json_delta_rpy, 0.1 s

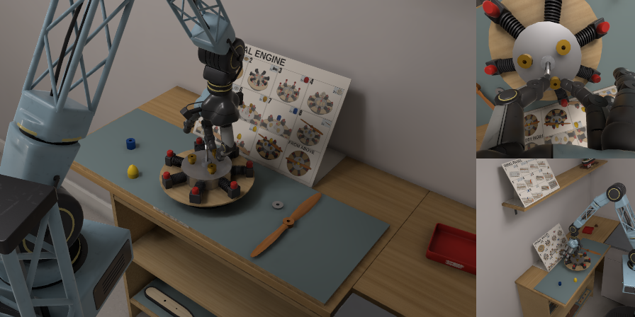R 589 -146 1014, 2 7 -100, 67 74 7, 17, tips 0 -22 175, 30 108 169, 0 18 177, -30 109 169. Base. Camera -525 -553 1844, 77 24 -59, 31 -95 1

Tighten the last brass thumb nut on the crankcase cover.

{"arm": {"position": {"x": 0.1, "y": -0.1, "z": 0.8}, "rotation": {"roll": 0.2, "pitch": 0.7, "yaw": -8.0}, "grip": 0.01, "thumb": {"thumb_x": 0.0, "thumb_y": -1.0, "thumb_z": 0.0}, "index": {"index_x": 0.0, "index_y": 2.1, "index_z": -1.8}, "middle": {"middle_x": 0.0, "middle_y": 2.1, "middle_z": 1.0}, "ring": {"ring_x": 0.0, "ring_y": 2.4, "ring_z": -1.5}}}
